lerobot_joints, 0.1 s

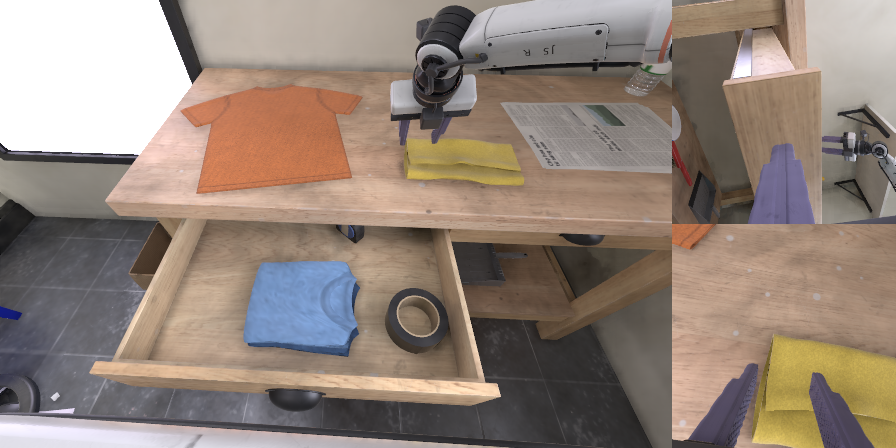R joints 110 16 -125 74 -93 58 61, 674 -146 227, 49 -12 -86, -3 -99 13, 55. L joints -62 34 -5 80 11 81 -82, 135 334 43, 92 -38 9, -8 3 100, 0. Torso joints 348. Base. Head 3 52. Camera 145 4 589, 62 3 -79, 5 -100 0
{"right_j1.pos": 110.0, "right_j2.pos": 15.8, "right_j3.pos": -124.5, "right_j4.pos": 73.7, "right_j5.pos": -93.4, "right_j6.pos": 58.0, "right_j7.pos": 60.9, "right_grip.pos": 43, "left_j1.pos": -62.5, "left_j2.pos": 33.8, "left_j3.pos": -5.1, "left_j4.pos": 79.7, "left_j5.pos": 11.2, "left_j6.pos": 80.6, "left_j7.pos": -82.5, "left_grip.pos": 0, "t1.pos": 347.7, "forward.pos": 0.0, "left.pos": 0.0, "turn_left.pos": 0.0, "pan.pos": 3.0, "tilt.pos": 51.9}

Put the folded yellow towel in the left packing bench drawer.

{"right_j1.pos": 109.4, "right_j2.pos": 14.8, "right_j3.pos": -124.6, "right_j4.pos": 72.2, "right_j5.pos": -93.2, "right_j6.pos": 58.4, "right_j7.pos": 61.7, "right_grip.pos": 43, "left_j1.pos": -62.5, "left_j2.pos": 33.8, "left_j3.pos": -5.1, "left_j4.pos": 79.7, "left_j5.pos": 11.2, "left_j6.pos": 80.6, "left_j7.pos": -82.5, "left_grip.pos": 0, "t1.pos": 347.7, "forward.pos": -0.2, "left.pos": 0.0, "turn_left.pos": 0.0, "pan.pos": 3.0, "tilt.pos": 51.9}
